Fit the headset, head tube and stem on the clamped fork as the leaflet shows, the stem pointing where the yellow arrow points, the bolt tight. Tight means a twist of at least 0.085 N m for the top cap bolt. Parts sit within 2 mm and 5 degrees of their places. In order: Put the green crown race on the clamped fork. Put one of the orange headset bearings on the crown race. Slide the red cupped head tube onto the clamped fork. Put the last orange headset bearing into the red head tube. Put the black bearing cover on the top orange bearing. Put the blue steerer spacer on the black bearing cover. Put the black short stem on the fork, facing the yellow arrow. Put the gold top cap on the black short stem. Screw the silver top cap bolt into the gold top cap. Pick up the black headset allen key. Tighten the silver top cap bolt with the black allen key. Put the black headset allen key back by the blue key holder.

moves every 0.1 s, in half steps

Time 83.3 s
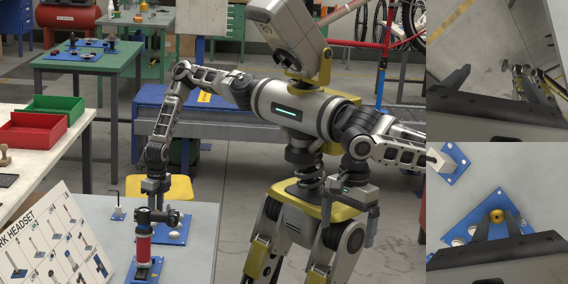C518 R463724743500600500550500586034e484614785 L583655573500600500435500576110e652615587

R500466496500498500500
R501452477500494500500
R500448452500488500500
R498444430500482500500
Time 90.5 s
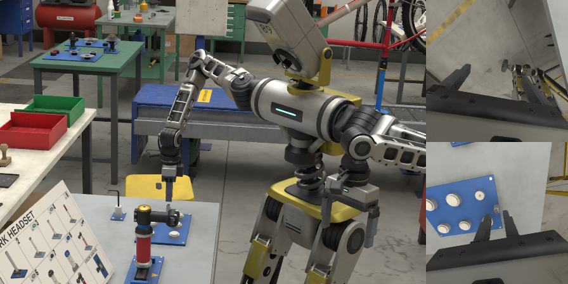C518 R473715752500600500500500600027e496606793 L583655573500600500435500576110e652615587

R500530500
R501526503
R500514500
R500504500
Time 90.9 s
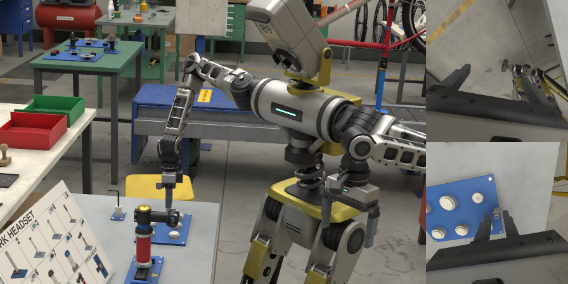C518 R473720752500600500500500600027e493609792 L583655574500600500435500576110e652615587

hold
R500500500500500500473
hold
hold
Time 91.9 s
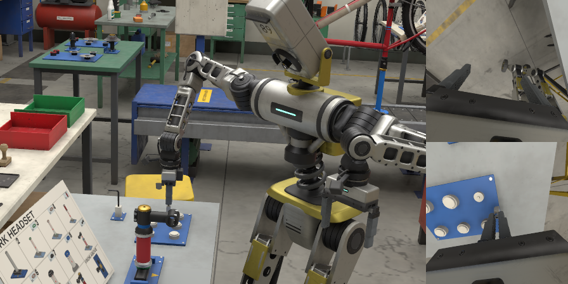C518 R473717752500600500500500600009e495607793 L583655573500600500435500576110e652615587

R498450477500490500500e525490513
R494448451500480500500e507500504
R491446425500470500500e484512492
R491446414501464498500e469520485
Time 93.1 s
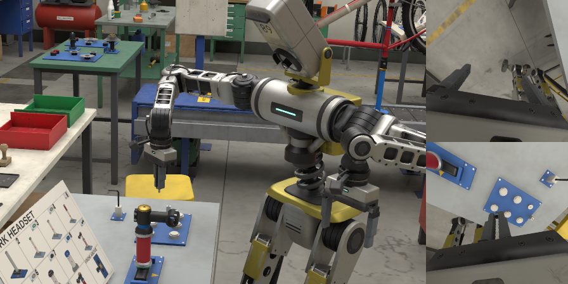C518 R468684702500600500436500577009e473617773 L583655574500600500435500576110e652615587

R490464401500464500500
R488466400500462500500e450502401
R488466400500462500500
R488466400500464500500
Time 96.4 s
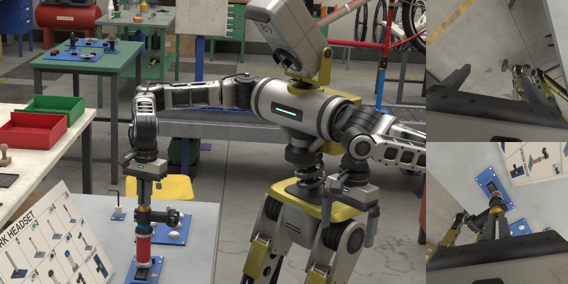C518 R462674648500600500412500548009e458619720 L583655573500600500435500576110e652615587

R500502500498612499500e500502500
R500502500500612500500
R500502500500612500500
R500502500500612500500
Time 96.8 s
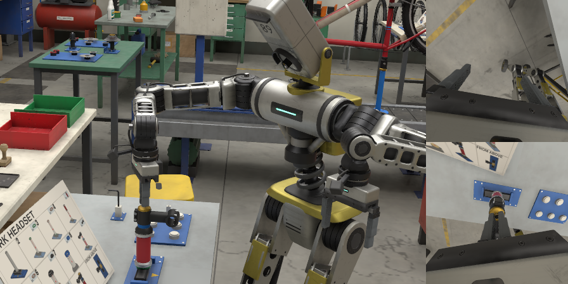C518 R462674648500600500476500597009e459620721 L583655574500600500435500576110e652615587

R500502500500612500500e500502496
R500502500500612500500
R500502500500612500500
R500502500500612500500
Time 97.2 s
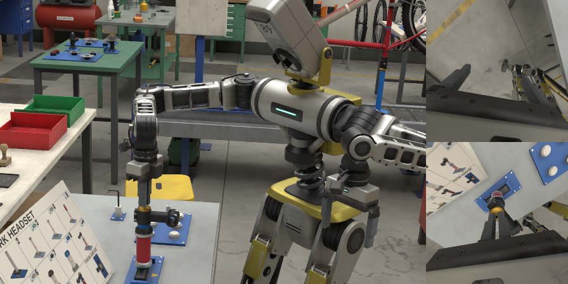C518 R462674648500600500555500584009e459621720 L583655573500600500435500576110e652615587

R500502500500612500500e500500500
R500502500500612500500
R500502500500612500500
R500500500500612500500
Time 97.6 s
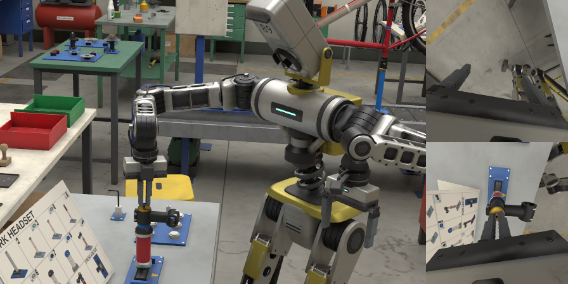C518 R462675648500600500599500517009e459622720 L583655573500600500435500576110e652615587

R500500500500610500500
R500500500500610500500e500500500
R500500500500612500500
R500500500500612500500
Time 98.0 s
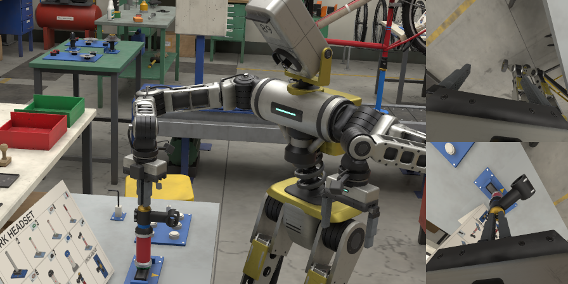C518 R462675648500600500580500439009e459623720 L583655573500600500435500576110e652615587

R500500500500612500500
R500500500500612500500
R500500500499612502500e501504503
R500500500499612502500
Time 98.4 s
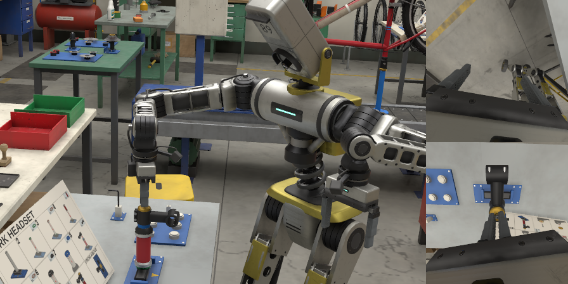C518 R462675648500600500510500400009e459625720 L583655573500600500435500576110e652615587

R500500500500612500500
R501500498500612500500
R501500498500612500500e501506498
R501500498500612500500
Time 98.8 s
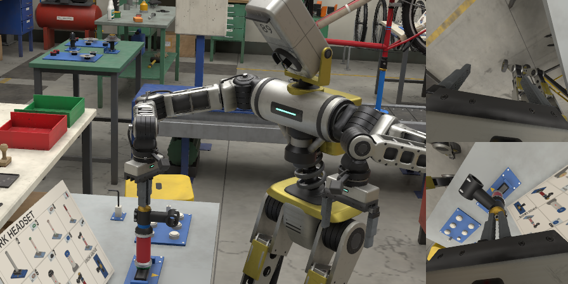C518 R462675648500600501433500425009e460626720 L583655574500600500435500576110e652615587

R500500500499604502510
R500500500499566502500
R500500500
R500500500500504500500
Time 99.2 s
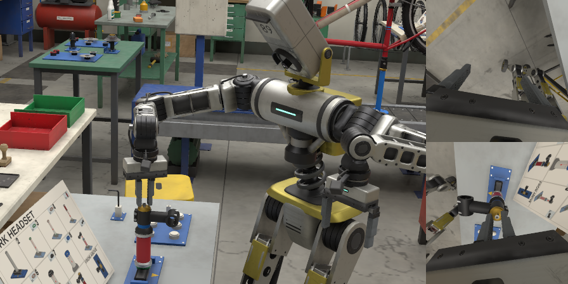C518 R462675648500600500406500466019e460628720 L583655573500600500435500576110e652615587

R500500500500492500500
R500502500500454500500e498490503
R500502500500412500500
R500500500500392500500
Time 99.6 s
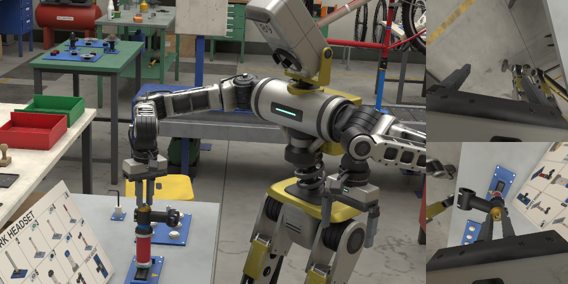C518 R462675648499600500421500438019e459626720 L583655573500600500435500576110e652615587

R500500500501388498500
R500500500501386498500
R500500500500386500500e497486501
R500500500500386500500
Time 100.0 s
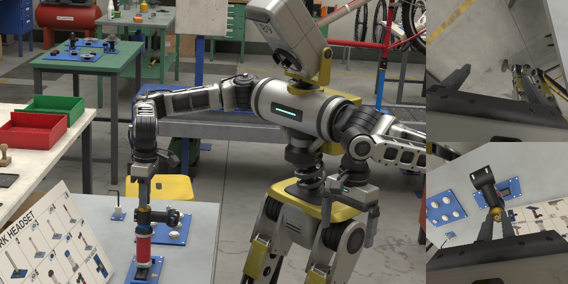C518 R463675648500600500493500400019e459625720 L583655574500600500435500576110e652615587

R499498502500388500500
R500500500501388498500
R500500500500386500500
R501500498500386500500
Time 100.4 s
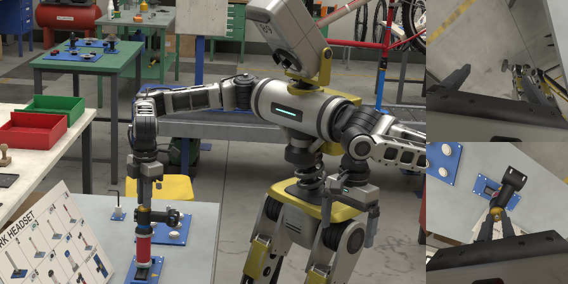C518 R462675648500600500569500428019e459624720 L583655573500600500435500576110e652615587

R500500500500388500500e498488499
R500500500500388500500
R499500502500386500500
R500500500500386500500
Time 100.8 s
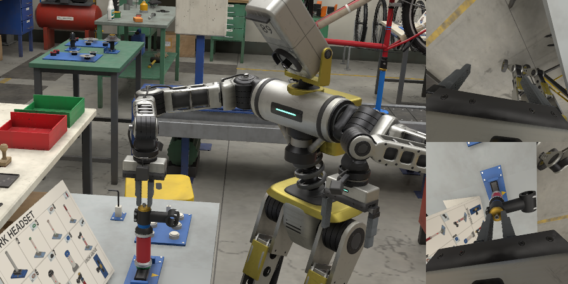C518 R462675648500600500600500502019e459622720 L583655573500600500435500576110e652615587

R500500500500388500500
R500500500500388500500
R500500500500386500500e499492497
R500500500500386500500
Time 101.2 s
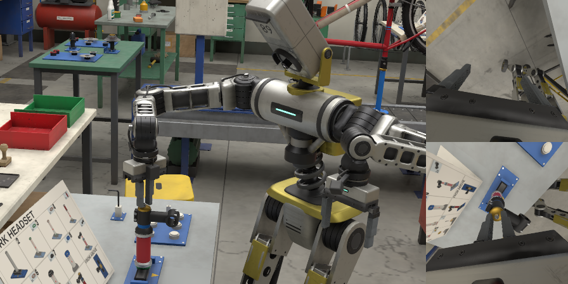C518 R462675648500600500566500576019e459622720 L583655573500600500435500576110e652615587

R500500500500386500500
R500500500500388500500
R500500500500388500500e499492497
R500500500500386500500
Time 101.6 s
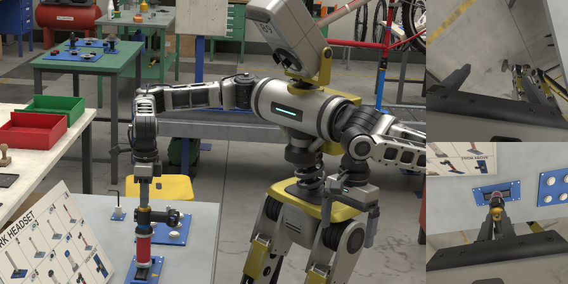C518 R462675648500600500488500599019e459620720 L583655573500600500435500576110e652615587

R500500500500386500500
R500500500500388500500
R500500500500388500500e499492502
R500500500500386500500
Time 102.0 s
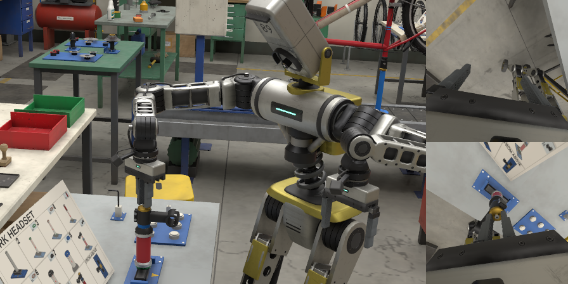C518 R462675648500600500419500558019e458619720 L583655574500600500435500576110e652615587

R500500500500394500482
R500500500500434500500
R500500500500476500500
R500500500500496500500
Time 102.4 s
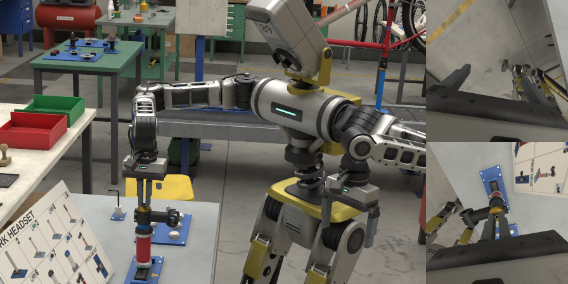C518 R462675648500600500401500511009e458619720 L583655573500600500435500576110e652615587

hold
hold
R500500500500546500500
R500500500500592500500e500500500
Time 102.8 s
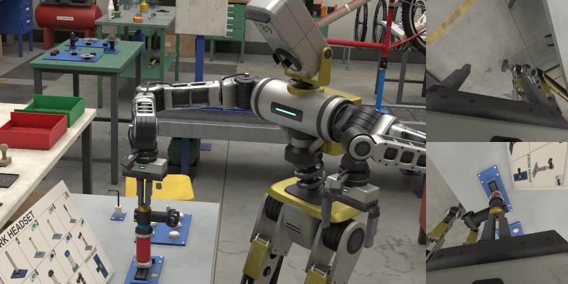C518 R462675648500600500406500533009e458619720 L583655573500600500435500576110e652615587

R500500500500612500500
R500500500500612500500
R500500500500614500500
R500500500500614500500e500502500
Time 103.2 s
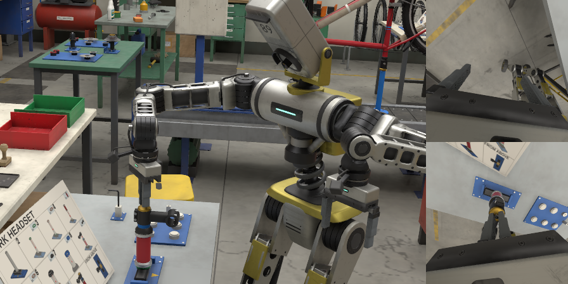C518 R462675648500600500461500592009e459620720 L583655573500600500435500576110e652615587

R500500500500612500500
R500500500500612500500
R500500500500614500500e500500500
R500500500500614500500
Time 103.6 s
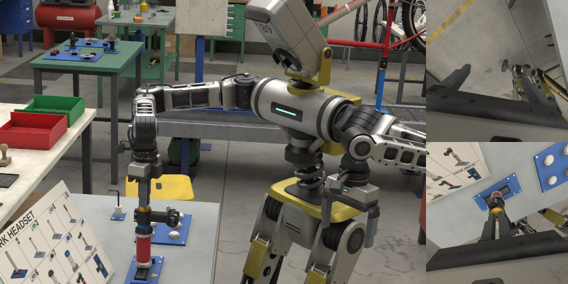C518 R462675648500600500542500591009e459621720 L583655573500600500435500576110e652615587

R500500500500614500500
R500500500500612500500
R500498500500612500500
R500498500500614500500e500500500
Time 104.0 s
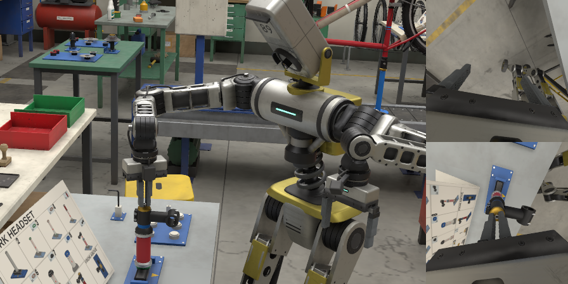C518 R462675648500600500595500530009e459622720 L583655573500600500435500576110e652615587

R500498500500614500500
R500498500500612500500
R500498500502612501500
R500498500502614501500
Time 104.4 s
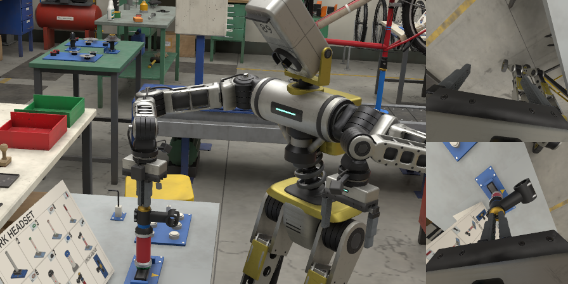C518 R462675648500600501587500450009e459623720 L583655573500600500435500576110e652615587

R500498500500614500500e500500500
R500498500499612502500
R502498501499612502500
R500498500500614500500
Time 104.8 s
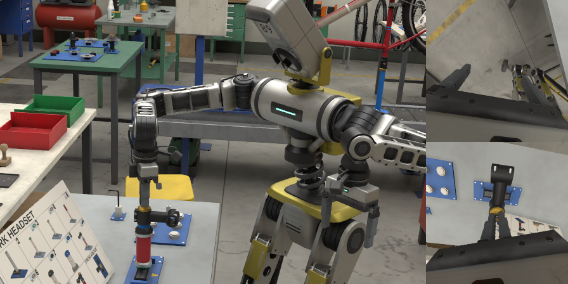C518 R462675648500600500521500402009e459624720 L583655573500600500435500576110e652615587

R502498501500614500500
R500498500500614500500e500502500
R500498500500612500500
R500498500500612500500
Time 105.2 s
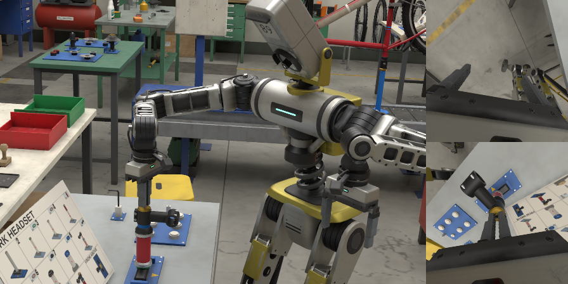C518 R462675648500600501442501418009e459626720 L583655573500600500435500576110e652615587

R500498500499614502500
R500498500499606502510e501504503
R500498500500566500509
R500498500500526500500
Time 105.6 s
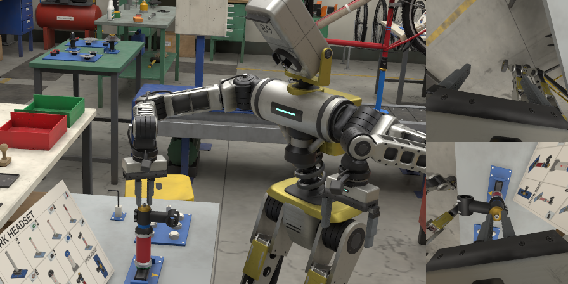C518 R462674648500600500406500466018e460627720 L583655573500600500435500576110e652615587

hold
R502502501500492500500
R502502501500452500500
R500502500500410500500
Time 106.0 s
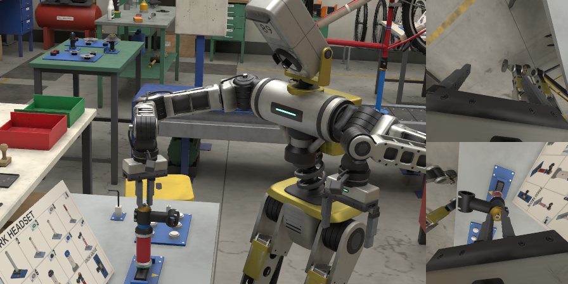C518 R463675648500600500416500446018e460627720 L583655573500600500435500576110e652615587

R500500500500392500500
R500500500500388500500e497486501
R500500500500386500500
R498500499500386500500
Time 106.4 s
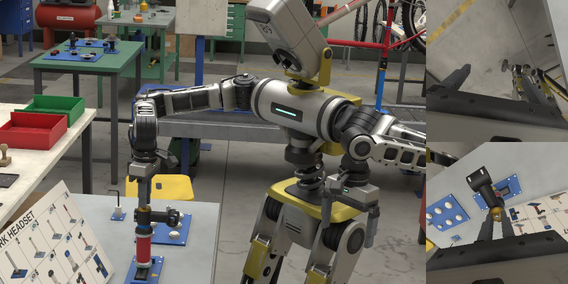C518 R462675648500600500483500402018e459625720 L583655574500600500435500576110e652615587

R500502500500388500500
R500500500500388500500
R500500500500386500500
R500500500500386500500e498488499
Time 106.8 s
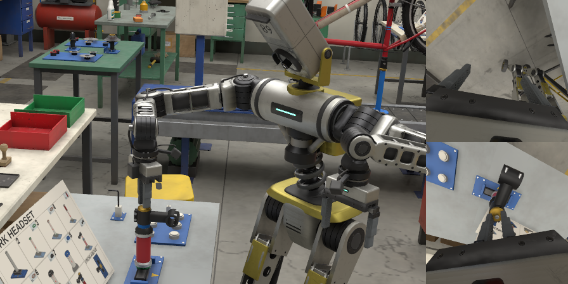C518 R462675648500600500561500421018e459624720 L583655573500600500435500576110e652615587

R500500500500388500500
R500498500500388500500
R500500500502386501500
R500500500502386501500
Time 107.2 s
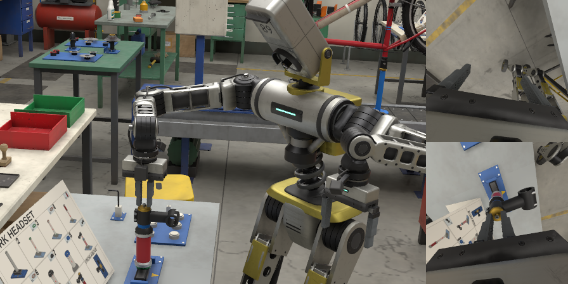C518 R462675648500600500600500492018e459623720 L583655574500600500435500576110e652615587

R500500500500386500500e498488499
R500500500500388500500
R500500500500388500500
R500500500500386500500
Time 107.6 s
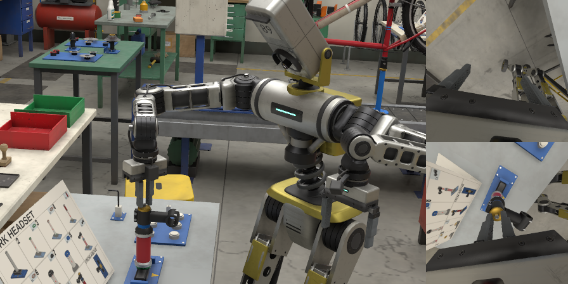C518 R462675648500600500573500568018e459621720 L583655574500600500435500576110e652615587

R500500500500386500500
R500500500500388500500
R500500500500388500500e499492497
R500500500500386500500
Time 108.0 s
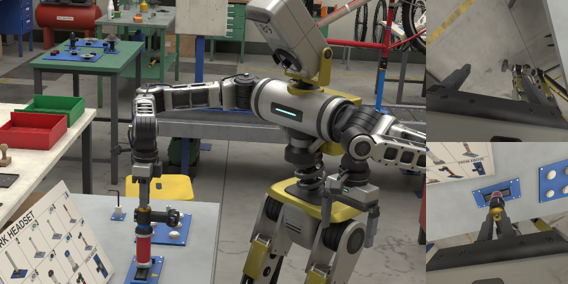C518 R462675648500600500499500600018e459621720 L583655573500600500435500576110e652615587

R500500500500386500500
R500500500500388500500
R500500500500388500500e499492497
R500500500500386500500
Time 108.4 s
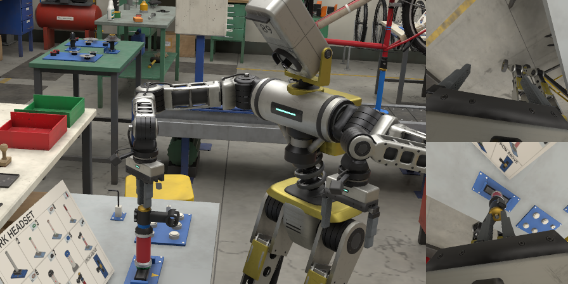C518 R462675648500600500425500566018e458620720 L583655573500600500435500576110e652615587

R500500500500386500500
R500500500500394500482
R500500500500434500500
R500500500500476500500
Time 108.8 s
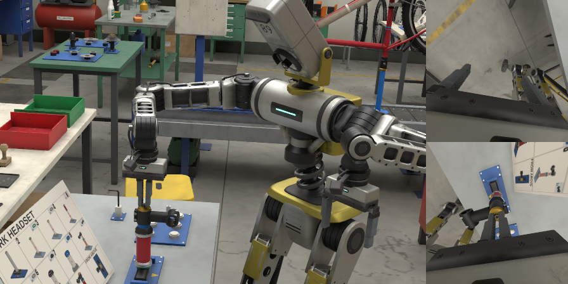C518 R462675648500600500401500512009e458619720 L583655574500600500435500576110e652615587

hold
hold
hold
R500500500500546500500e500498500
R500500500500592500500
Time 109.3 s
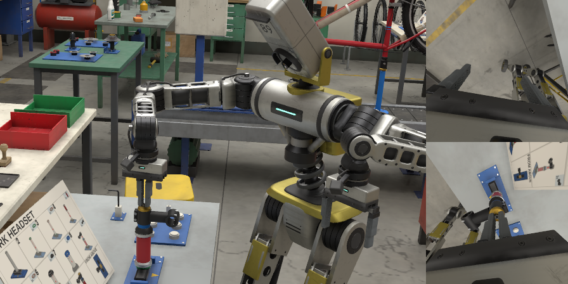C518 R462675648500600500406500533009e458619720 L583655573500600500435500576110e652615587

R500500500500612500500
R500500500500612500500e500502500
R500500500500612500500
R500500500500614500500
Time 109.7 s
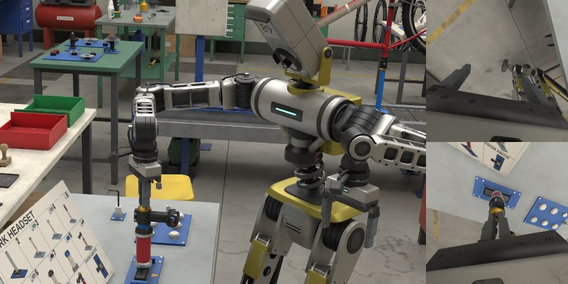C518 R462675648500600500461500592009e459620720 L583655574500600500435500576110e652615587

R500500500500614500500e500502500
R500500500500612500500
R500500500500612500500
R500500500500614500500
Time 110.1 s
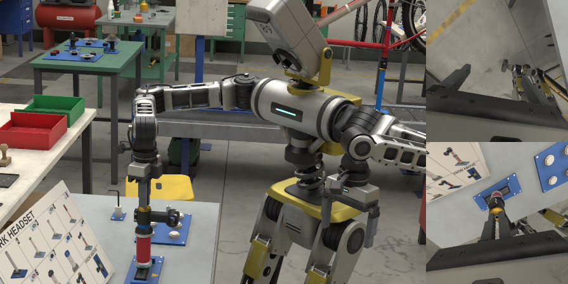C518 R462675648500600500541500591009e459621720 L583655573500600500435500576110e652615587

R500500500500614500500e500500500
R500500500500614500500
R500500500500612500500
R500500500502612501500
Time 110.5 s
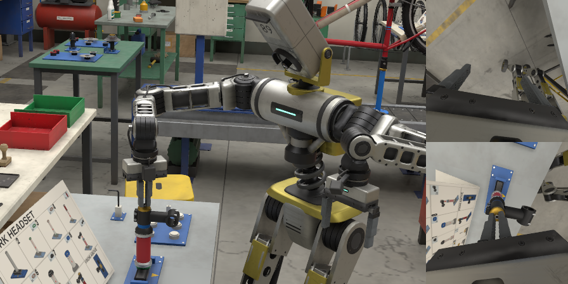C518 R462675648500600500595500531009e459622720 L583655573500600500435500576110e652615587

R500500500502614501500
R500500500500614500500e500502500
R500498500500612500500
R500498500500612500500
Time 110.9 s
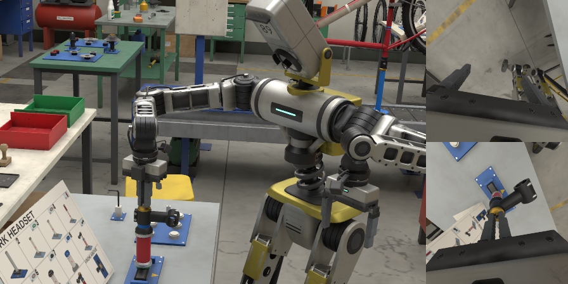C518 R462675648500600500587500450009e459623720 L583655573500600500435500576110e652615587

R500498500499614502500
R500498500499614502500e500500500
R500498500500614500500
R500498500500612500500
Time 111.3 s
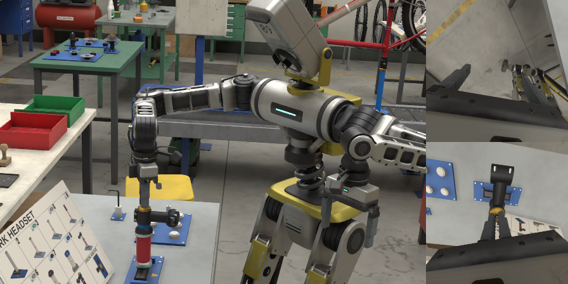C518 R462675648500600500521500402009e459624720 L583655573500600500435500576110e652615587

R500498500500612500500
R500498500500614500500
R500498500500614500500e501504498
R500498500500612500500
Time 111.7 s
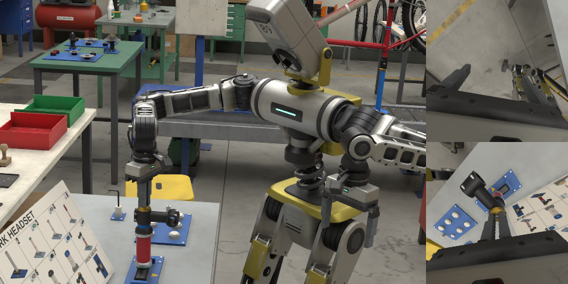C518 R462675648500600500442500419009e459626720 L583655573500600500435500576110e652615587

R500498500499612502500
R500498500499606502510
R500498500500568500509
hold
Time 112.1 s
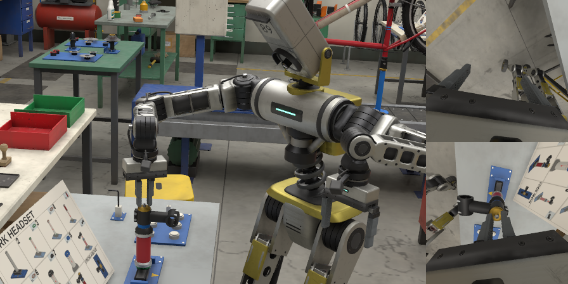C518 R462675648500600500406500466018e460628720 L583655574500600500435500576110e652615587

R500502500500504500500
R500502500500492500500
R502502501500454500500e498492499
R502502501500412500500
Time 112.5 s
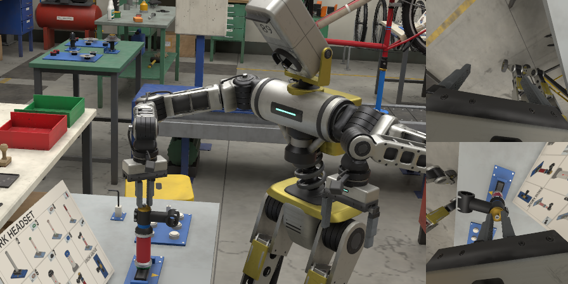C518 R463675648500600500416500446018e460627720 L583655574500600500435500576110e652615587

R500500500500390500500
R500500500500386500500
R500500500500388500500e497486501
R500500500500388500500
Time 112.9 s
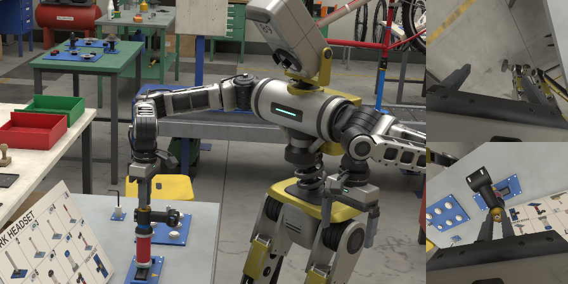C518 R462675648500600500482500402018e459625720 L583655574500600500435500576110e652615587

R500500500500386500500
R500500500500386500500
R500500500500388500500
R500500500500388500500e498488499
